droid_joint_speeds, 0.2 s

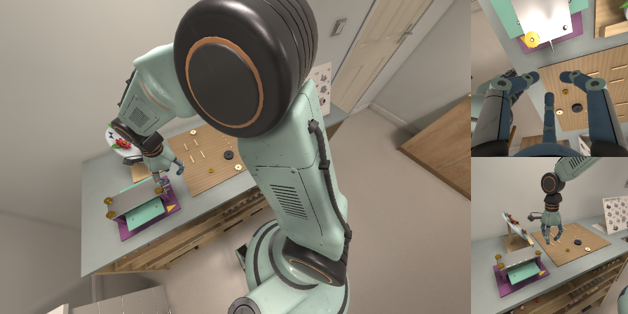R joints -33 21 105 -4 48 79, 399 258 169, 1 0 -100, 72 -69 0, 39, tips 0 -28 146, 24 14 146, -24 13 147. Torso joints 309. Base. Camera 33 176 691, 50 -27 -82, -47 -88 0

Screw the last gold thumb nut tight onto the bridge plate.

[0.15, -0.08, 0.10, 0.04, -0.05, -1.47, 0.72, 0.000, 0.000, 0.000, 0.000, 0.000, 0.000, 0.000, 0.000, 0.000, 0.000, 0.000, 0.000, 0.00]
